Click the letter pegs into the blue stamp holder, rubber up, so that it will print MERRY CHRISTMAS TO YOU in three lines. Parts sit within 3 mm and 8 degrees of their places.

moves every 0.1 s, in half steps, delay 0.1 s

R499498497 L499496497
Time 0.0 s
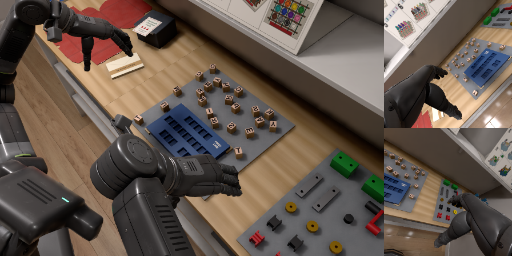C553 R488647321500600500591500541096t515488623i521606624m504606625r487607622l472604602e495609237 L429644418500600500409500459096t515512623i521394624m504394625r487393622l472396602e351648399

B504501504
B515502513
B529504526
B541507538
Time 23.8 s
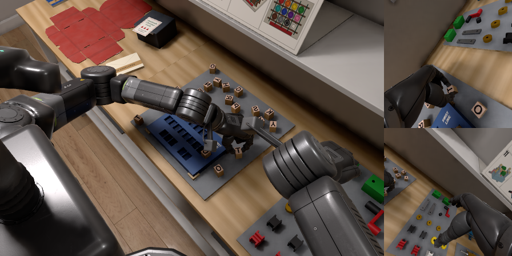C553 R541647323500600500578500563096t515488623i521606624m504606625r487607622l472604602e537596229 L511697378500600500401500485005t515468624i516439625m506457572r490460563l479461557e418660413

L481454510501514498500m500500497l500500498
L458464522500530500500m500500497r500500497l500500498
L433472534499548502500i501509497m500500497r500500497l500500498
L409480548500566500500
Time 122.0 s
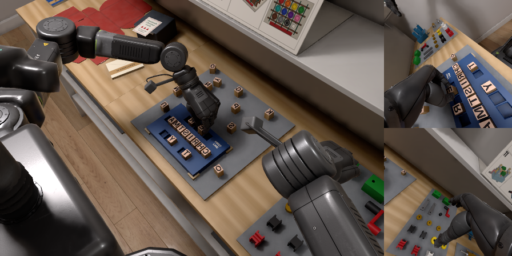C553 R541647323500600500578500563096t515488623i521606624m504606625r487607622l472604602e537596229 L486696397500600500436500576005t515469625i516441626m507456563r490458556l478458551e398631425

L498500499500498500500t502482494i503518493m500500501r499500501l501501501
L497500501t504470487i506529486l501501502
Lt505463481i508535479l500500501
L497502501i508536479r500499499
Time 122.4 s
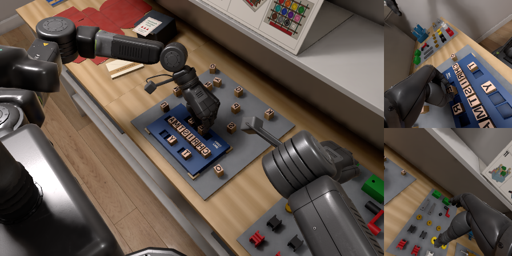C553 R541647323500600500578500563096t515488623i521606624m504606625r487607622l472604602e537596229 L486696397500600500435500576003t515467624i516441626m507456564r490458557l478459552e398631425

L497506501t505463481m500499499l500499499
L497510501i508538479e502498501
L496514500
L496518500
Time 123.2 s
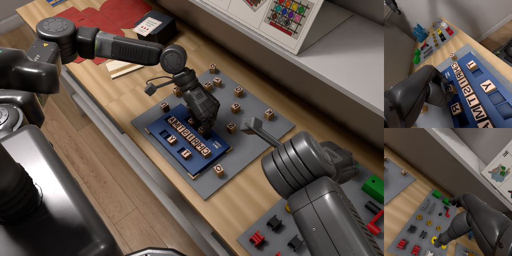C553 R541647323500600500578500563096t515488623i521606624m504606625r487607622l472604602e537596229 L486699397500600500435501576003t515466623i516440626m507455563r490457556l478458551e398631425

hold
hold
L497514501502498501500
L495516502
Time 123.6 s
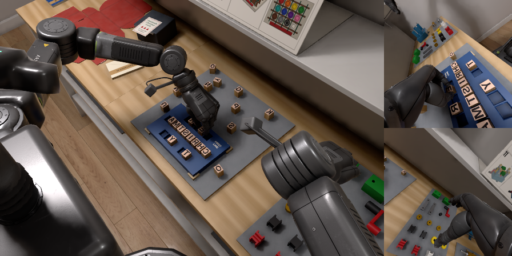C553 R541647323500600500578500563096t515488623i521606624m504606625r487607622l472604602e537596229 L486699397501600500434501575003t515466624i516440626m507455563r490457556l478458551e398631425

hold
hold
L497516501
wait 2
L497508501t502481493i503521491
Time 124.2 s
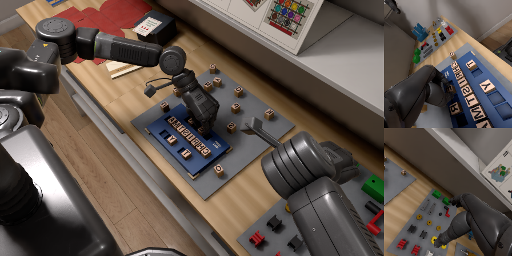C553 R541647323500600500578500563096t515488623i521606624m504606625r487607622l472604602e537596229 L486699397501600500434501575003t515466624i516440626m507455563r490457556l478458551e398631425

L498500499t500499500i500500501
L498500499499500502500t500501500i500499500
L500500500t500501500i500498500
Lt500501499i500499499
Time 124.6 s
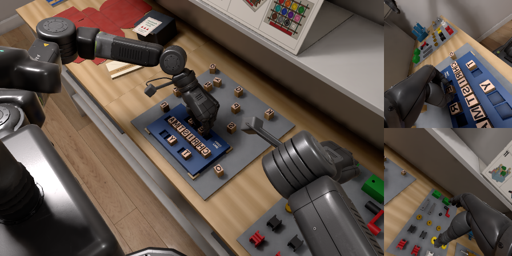C553 R541647323500600500578500563096t515488623i521606624m504606625r487607622l472604602e537596229 L486699397500600500434500575007t514469624i515438626m507455563r490457556l478458551e398631425

L499494497t500502499i500498499
L499478497t501505500i500495499m500502503r500502503l501502502
L500460500500498500500i500496500m500502504r500503503l500502503
L500460512500488500500i500496500m499501508r500502506l501502506
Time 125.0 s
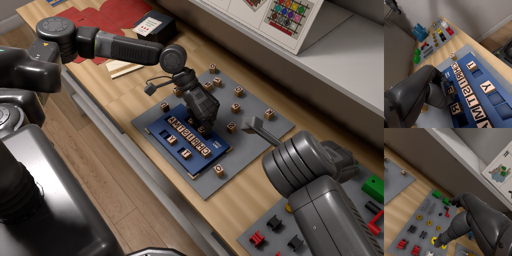C553 R541647323500600500578500563096t515488623i521606624m504606625r487607622l472604602e537596229 L486695397500600499434500575012t515473624i515434625m507456565r490459558l478460553e397630426

L503472524500476500500r500501505
L503484543500460500500m500500504l500500503e481480501
L507488561500444500500m500500502r500500502l500500502
L512488582500426500500m500500502r500500502l500500502
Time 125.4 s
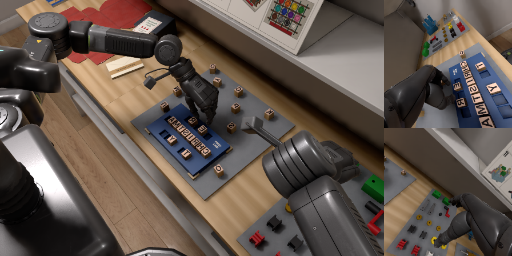C553 R541647323500600500578500563096t515488623i521606624m504606625r487607622l472604602e537596229 L487691406500600499416500555015t515474624i515432626m507457571r490460563l478460557e393626426

L513492592500416500500m500500502r500500502
L514492599502410501500m500500502r500500502
L514494599503408499500m500500502
L516494598503408499500e513482501
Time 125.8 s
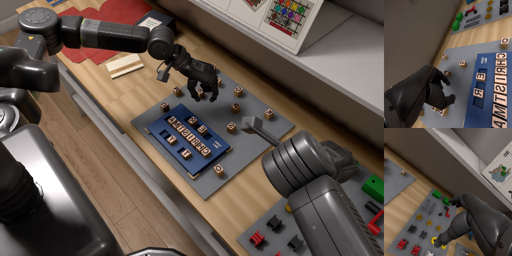C553 R541647323500600500578500563096t515488623i521606624m504606625r487607622l472604602e537596229 L490690425499600499400499498015t515474624i515432626m506457573r490460566l478460559e390623426

L515498600501406498500e527488501
L517498601502406501500
L515502600502408501500
L516502598503410499500
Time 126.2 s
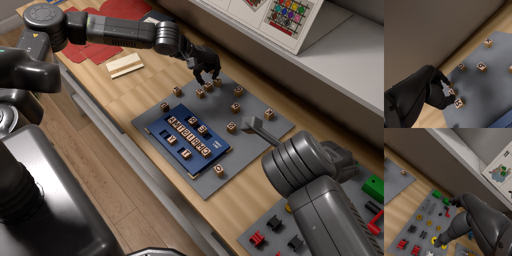C553 R541647323500600500578500563096t515488623i521606624m504606625r487607622l472604602e537597229 L493690445500600499422499437015t515474624i515432626m506457574r490460566l478460559e397622426

L513506592502414501500
L513504580502422501500e572506490
L510504565503438502500e569504488
L506506542503458502500e550506489
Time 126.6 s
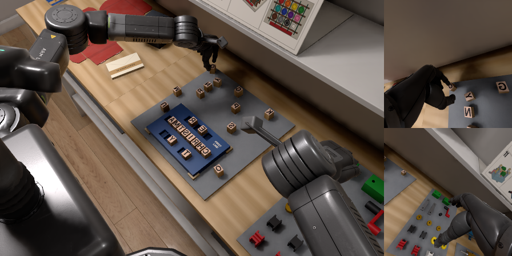C553 R541647323500600500578500563096t515488623i521606624m504606625r487607622l472604602e537596229 L496691462501600499464500407015t515474624i515432626m506457574r490460566l478460559e410623424

L501512523502474501500e532510492
L500510509
L498508503
hold
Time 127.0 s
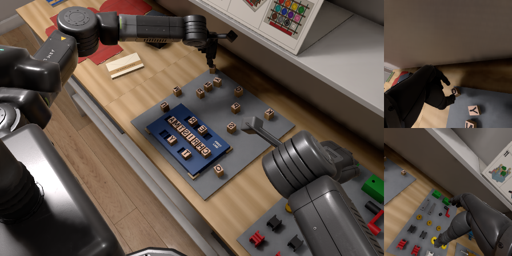C553 R541647323500600500578500563096t515488623i521606624m504606625r487607622l472604602e537596229 L496694466500600500475500403015t515474624i515432626m506457574r490460566l478460559e414625423

hold
hold
L499512497
L499526497
L498530499499498502500
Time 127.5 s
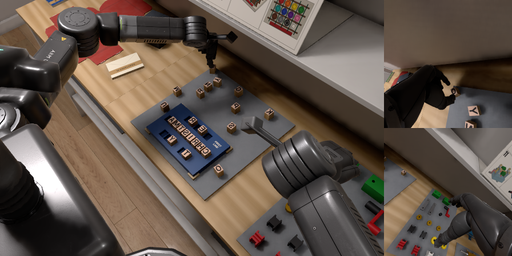C553 R541647323500600500578500563096t515488623i521606624m504606625r487607622l472604602e537596229 L496696466500600500475500403015t515474624i515432626m506457574r490460566l478460559e415626423

L500522500t500498500i500503500
L501510498500500500500t500496500i500505500
L498502499i500505500
Lt500497500i500505500
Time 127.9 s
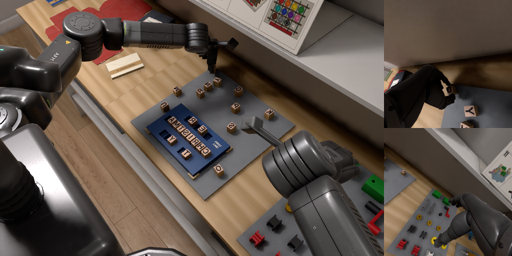C553 R541647323500600500578500563096t515488623i521606624m504606625r487607622l472604602e537596229 L496700466500600500476500403011t515472624i516435626m506457574r490460566l478460559e416628423

Lt500499501i500501500
Lt500497499i500505498m500500499
Lt500492498i501509497m500500497r500500497l501500498
hold
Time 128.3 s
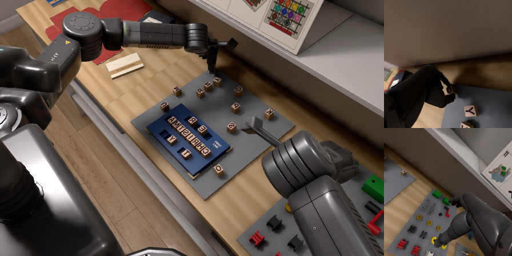C553 R541647323500600500578500563096t515488623i521606624m504606625r487607622l472604602e537596229 L496700466500600500476500403009t515471625i515437625m506457574r490460566l478460559e416628423

L498494499t500491498m500500497r500500497l501500497
L498476499m500500497r500500497
L499456497m500500497l500500498
L498450495500506500500m500500497r500500497l500500498
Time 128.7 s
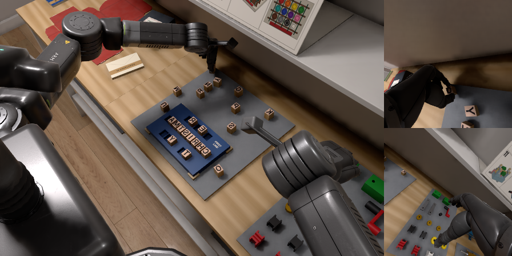C553 R541647323500600500578500563096t515488623i521606624m504606625r487607622l472604602e537596229 L496697466500600500476500403008t515471624i515438625m507456570r490460562l479460556e415626423

L495456488500514500500
L488464477500534500500t501492498m500500497r500499497l500499498e456476510
L479474463500554500500e434480511
L472484452500574500500m500500497r500499498l500499498e416488511
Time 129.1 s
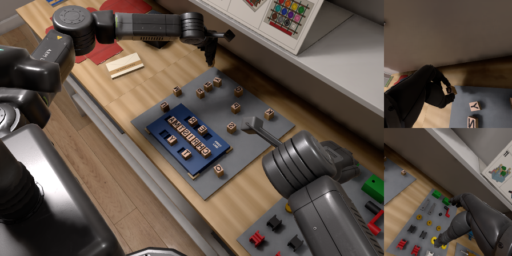C553 R541647323500600500578500563096t515488623i521606624m504606625r487607622l472604602e537596229 L495690463500600500460500408008t515471624i515438625m507456567r490460559l479460554e407622425

L469490444500586500500e414496507
L467494440498592499500m500499498r500499498l500499498e425500504
L468494439498594499500e434500500
L468494439498592499500
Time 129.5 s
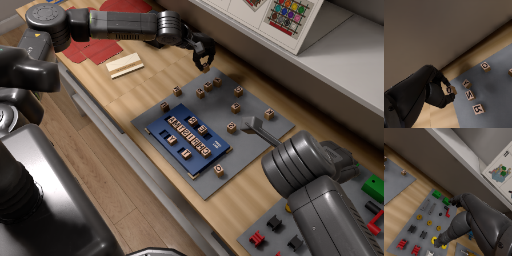C553 R541647323500600500578500563096t515488623i521606624m504606625r487607622l472604602e537596229 L489688451499600500416500446009t515471624i515438625m507456564r490459557l478459552e391621426

L470494440500590500500m500499499r499498499
L470496440498590499500
L470496440498594499500
L468496439498596499500
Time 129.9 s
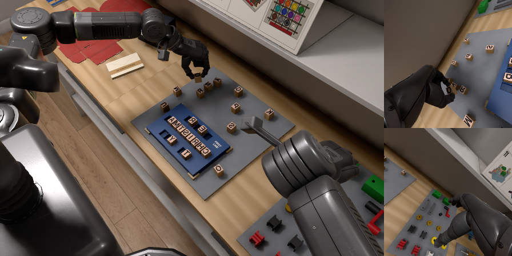C553 R541647323500600500578500563096t515488623i521606624m504606625r487607622l472604602e537596229 L483687439499600501400499506009t515471624i515438625m507455563r490457556l478458551e385625425

L469496437497594501500
L468498434497594501500e524510502
L470500435497594501500e533506502
L469500437499594502500e537504503
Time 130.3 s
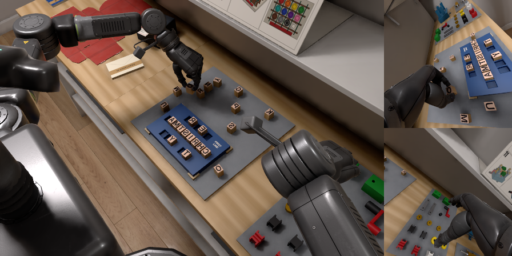C553 R541647323500600500578500563096t515488623i521606624m504606625r487607622l472604602e537596229 L476687427500600501425500566009t515471624i515438625m507455563r490457556l478458551e388627425

L469500437499596502500e545506502
L468500439499594502500e547506501
L469500437499594502500e548504499
L467502436499594502500e547504498
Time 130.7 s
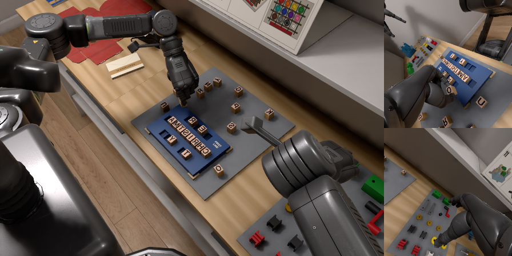C553 R541647323500600500578500563096t515488623i521606624m504606625r487607622l472604602e537596229 L470687415501600501480499598009t515471624i515438625m507455563r490457556l478458551e396628426

L467502436499594502500e549502498
L468504439499594502500e548502497
L470504442499588502500e544500495
L474502449501576503500
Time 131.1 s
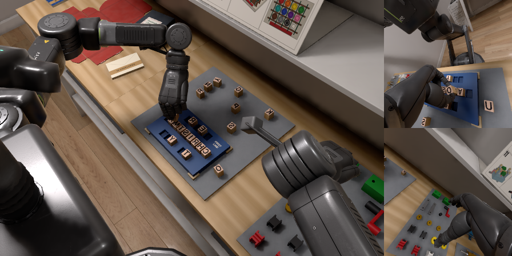C553 R541647323500600500578500563096t515488623i521606624m504606625r487607622l472604602e537596229 L464688403501600500544499590009t515471624i515438625m507455563r490457556l478458551e404628425

L476502457501564503500
L483502470499544502500
L490500481499526502500
L495500493500512500500
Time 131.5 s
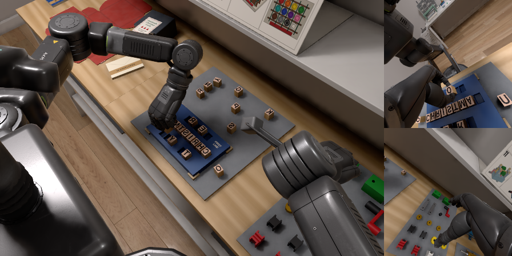C553 R541647323500600500578500563096t515488623i521606624m504606625r487607622l472604602e537596229 L460689395500600500575500566009t515471624i515438625m507455563r490457556l478458551e409629424

L497504496
L498506499
L498504499
hold
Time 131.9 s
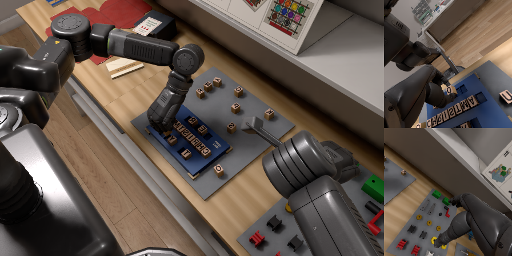C553 R541647323500600500578500563096t515488623i521606624m504606625r487607622l472604602e537596229 L460690395500600500578500563009t515471624i515438625m507455563r490457556l478458551e409629424

L498500499
hold
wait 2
L494510499501498498500
L491522500502496497500
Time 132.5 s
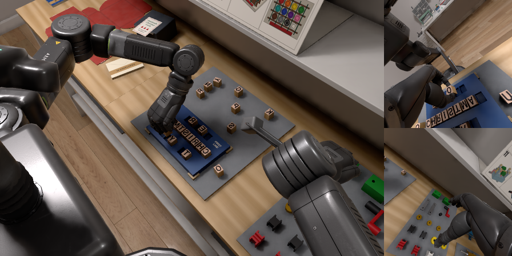C553 R541647323500600500578500563096t515488623i521606624m504606625r487607622l472604602e537596229 L460691395501600500577499564009t515471624i515438625m507455563r490457556l478458551e409630424

L491526500
L497520498
L498514499
L500510500t501491498i501507499
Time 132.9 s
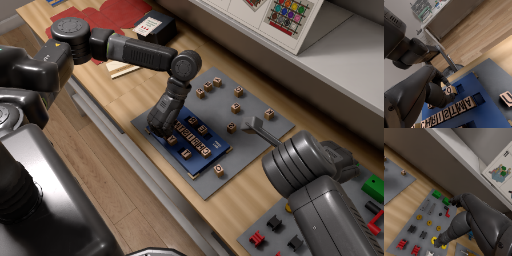C553 R541647323500600500578500563096t515488623i521606624m504606625r487607622l472604602e537596229 L459696395501600501576498565009t515471624i515438625m507455563r490457556l478458551e408632424

hold
hold
hold
hold
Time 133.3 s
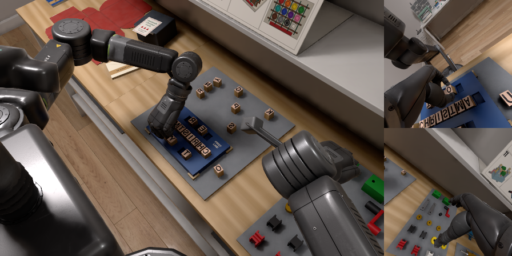C553 R541647323500600500578500563096t515488623i521606624m504606625r487607622l472604602e537596229 L459696395502600501576498565008t515469624i515437626m507455563r490457556l478458551e408632424

L498500499500498500500t502484495i503517494m500501501r500501501l501500501
Lt503472488i505529487m500501502r500501502l501501501
Lt504465483i507536481m500501501r500500501
L498502499t504465483
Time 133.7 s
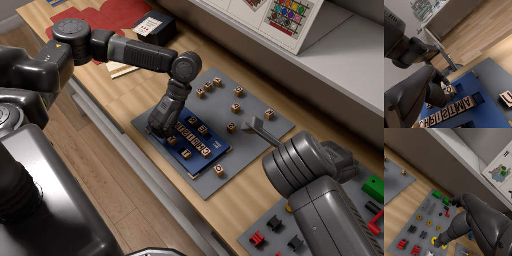C553 R541647323500600500578500563096t515488623i521606624m504606625r487607622l472604602e537596229 L459696395501600501576498565005t515467623i517438626m507456564r490458557l479459552e408632424

L498506499t505465482i506537480m500499499r500499499l500499499e502496501
L497510498t505465483
L497514498
L497516498
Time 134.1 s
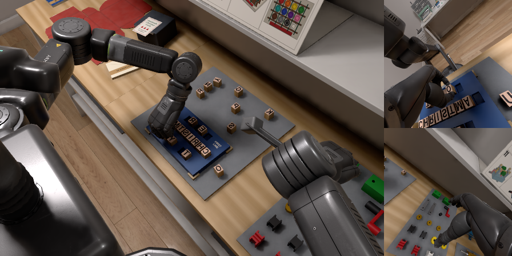C553 R541647323500600500578500563096t515488623i521606624m504606625r487607622l472604602e537596229 L459697395502600501576498565005t516467623i516438626m507455563r490457556l478458551e408632424

L497516498
L498516499
L498516499
hold
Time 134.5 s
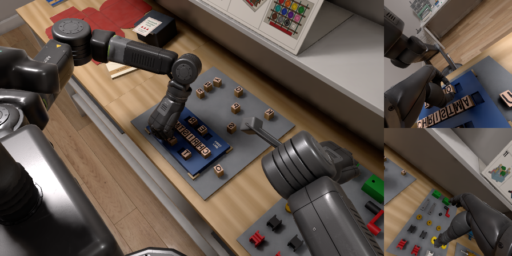C553 R541647323500600500578500563096t515488623i521606624m504606625r487607622l472604602e537596229 L459699395502600501576498565006t516468623i516438626m507455563r490457556l478458551e408633424

L496510500
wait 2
L497504501t502481493i503520492
L498500499t500499500i500501500
L498500499t500501500i500499500
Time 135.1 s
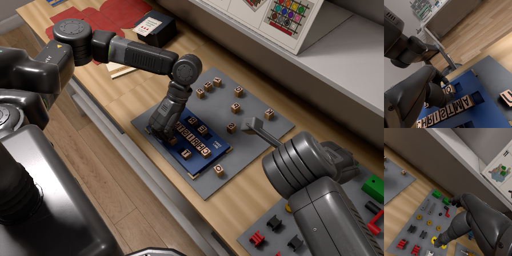C553 R541647323500600500578500563096t515488623i521606624m504606625r487607622l472604602e537596229 L459699395501600501576498565007t515469624i516438626m507455563r490457556l478458551e408633424

Lt500501500i500498500
Lt500501500i500498500
L498496499t500502500i500498500
L498478499t500504500i500497500m500502503r500502503l501502502
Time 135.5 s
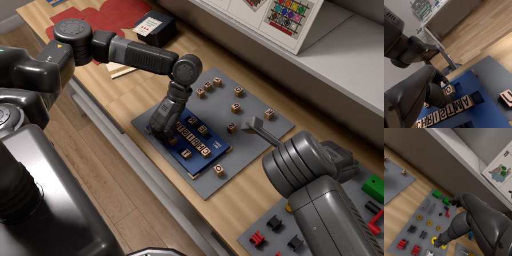C553 R541647323500600500578500563096t515488623i521606624m504606625r487607622l472604602e537596229 L459699395501600501576498565011t515471624i516435626m507455563r490457556l478458551e408633424

L499462502500498500500m500500506r500501503l500501503
L506462510500488500500t500502500m499500506r500502507l501502506
L515474522498476499500m499500506
L530482540498458499500t500499500m500502504r500500504l500500503
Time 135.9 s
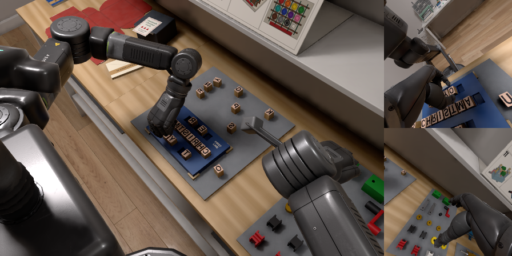C553 R541647323500600500578500563096t515488623i521606624m504606625r487607622l472604602e537596229 L460693396501600501572498569015t515474624i516432626m506455569r490459561l479460555e407630425

L541488557500442500500m500501504r500500502l500500502e497492501
L555490574500424500500r500500502l500500502e500494500
L562490585500414500500l501501502e503498499
L567492590500408500500m500500501e510504499
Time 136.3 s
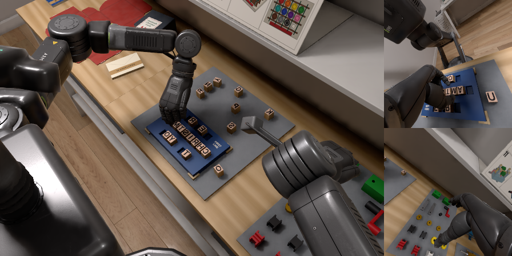C553 R541647323500600500578500563096t515488623i521606624m504606625r487607622l472604602e537596229 L470691409501600501536499593014t515474624i516432626m506457573r490459565l478460559e407630425

L568496593501406498500r500501501e510504499
L568498593501406498500e513504498
L568502593501408498500e518506496
L567504590500408500500e522506494
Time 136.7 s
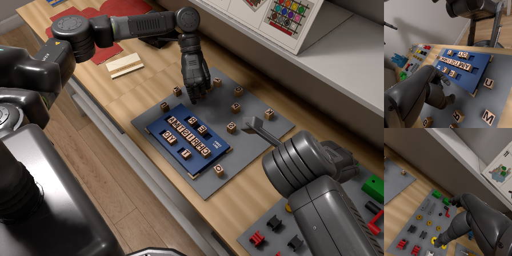C553 R541647323500600500578500563096t515488623i521606624m504606625r487607622l472604602e537596229 L483690428500600500471500596014t515474624i516432626m506457574r490460566l479461559e411631424

L565506584500412500500e523506492
L557504575501422498500e522504494
L545506559501438498500
L530508540501458498500
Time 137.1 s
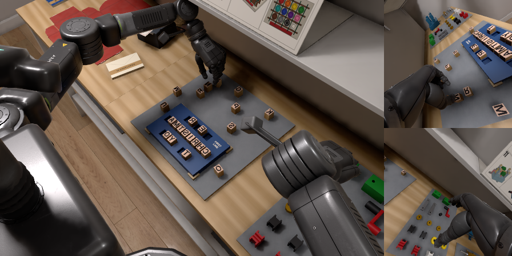C553 R541647323500600500578500563096t515488623i521606624m504606625r487607622l472604602e537596229 L496691444500600499424500564014t515474624i516432626m506457574r490460566l479461559e416632423

L518512521503476499500
L509510509503488499500
L502506501
hold
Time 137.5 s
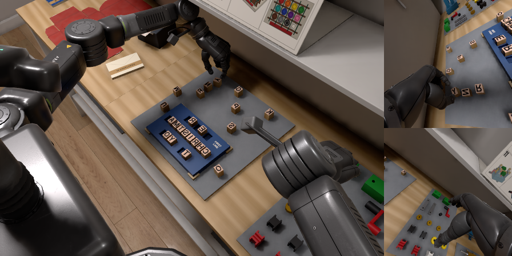C553 R541647323500600500578500563096t515488623i521606624m504606625r487607622l472604602e537596229 L499694449500600500414500551014t515474624i516432626m506457574r490460566l479461559e417633422

L499500497
hold
hold
hold
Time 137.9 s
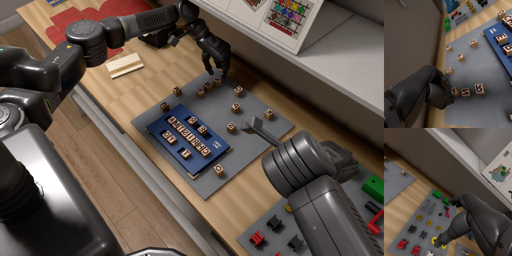C553 R541647323500600500578500563096t515488623i521606624m504606625r487607622l472604602e537596229 L499694449500600500414500551014t515474624i516432626m506457574r490460566l479461559e417633422

L498512499
L498524499
L500528500
L500522500t500499500i499504499
L498512499t500496501i500506500
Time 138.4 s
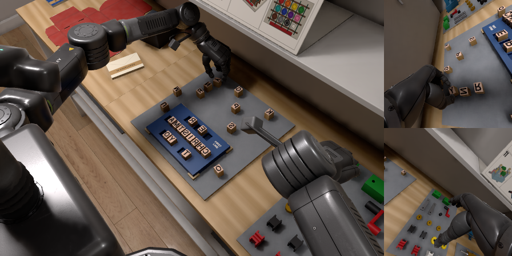C553 R541647323500600500578500563096t515488623i521606624m504606625r487607622l472604602e537596229 L499699449500600500414500551014t515474624i516432626m506457574r490460566l479461559e419636421

Li500506500
Lt500496500i500505500
Lt500498499i500503499
Lt501494498i501507498m500500499r500499499l500500499
